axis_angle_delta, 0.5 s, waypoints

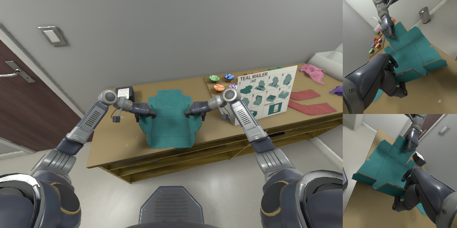R 502 -130 881, 3 16 -99, 15 97 16, 29, tips 16 16 107, 16 77 108, 6 44 74, -10 40 66, -21 39 60. L 497 131 881, 3 -16 -99, -18 97 -17, 30, tips 16 -16 107, 16 -78 107, 6 -44 74, -10 -40 66, -21 -39 59. Base. Head -1 51. Camera 109 -1 1416, 63 -1 -78, -1 -100 0

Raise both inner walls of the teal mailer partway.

right position: 0.1 -0.9 1.0; rotation: 0.81 0.43 -0.40 0.4; gripper: 2.8; thumb: 0.1 0.1 -0.1; index: 0.0 0.0 0.0; middle: 0.0 0.0 -0.1; ring: 0.0 0.0 -0.1; little: 0.0 0.0 -0.1
left position: 0.1 0.9 1.0; rotation: -0.79 0.33 0.51 0.4; gripper: 2.8; thumb: 0.0 -0.2 -0.1; index: 0.0 0.0 0.0; middle: 0.0 0.0 0.1; ring: 0.0 0.0 -0.1; little: 0.0 0.0 0.0
base: 0.0 0.0 0.0
